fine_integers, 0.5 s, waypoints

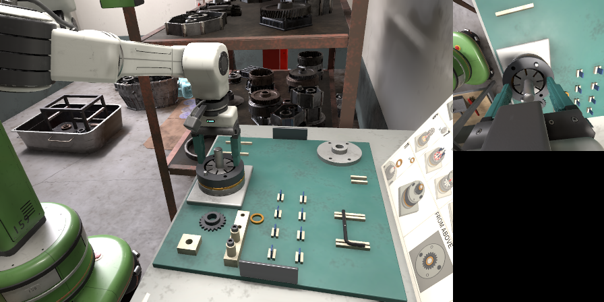R 690 -24 95, 1 0 -100, 100 -4 1, 74. Base. Camera 877 -651 507, -22 83 -52, 97 21 -8
69031,-2365,9519,22584,21770,66,7431,0,0,0

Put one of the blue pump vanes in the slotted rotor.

69226,-2434,13777,22599,21789,28,7432,1,0,0
